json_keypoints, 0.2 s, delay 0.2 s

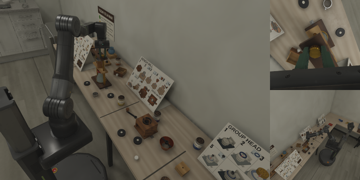R 565 334 314, 0 -1 -100, -83 56 0, 27. Base. Camera -97 -709 982, 55 54 -64, 74 -67 7
{"arm": {"points": [565.8, 334.3, 433.5, 584.7, 320.6, 313.5, 545.8, 346.7, 313.5]}, "base": [0.0, 0.0, 0.000]}

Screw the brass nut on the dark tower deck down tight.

{"arm": {"points": [566.1, 334.4, 433.5, 589.3, 313.9, 313.5, 541.7, 353.4, 313.5]}}
